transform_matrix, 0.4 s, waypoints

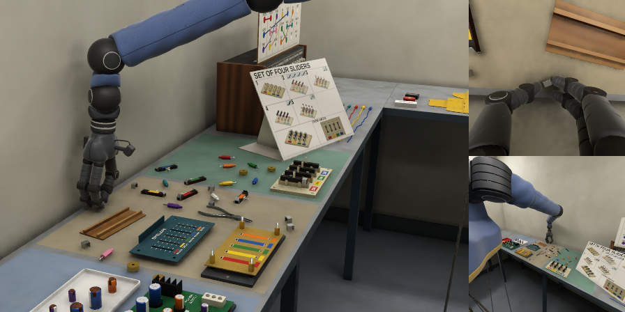R 974 -436 875, 10 0 -100, 50 87 5, 18, tips 0 -21 177, 15 19 178, -15 20 178. Base. Camera 902 998 1465, -18 -93 -32, -98 18 2
matrix: -0.862 0.498 0.098 0.974 0.500 0.866 -0.001 -0.436 -0.085 0.048 -0.995 0.875; gripper: 0.018; thumb: 0.000 -0.021 0.177; index: 0.015 0.019 0.178; middle: -0.015 0.020 0.178
base: 0.000 0.000 0.000

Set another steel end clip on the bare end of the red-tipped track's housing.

matrix: -0.861 0.499 0.100 0.974 0.501 0.866 -0.006 -0.436 -0.090 0.045 -0.995 0.872; gripper: 0.017; thumb: 0.000 -0.022 0.177; middle: -0.015 0.019 0.178
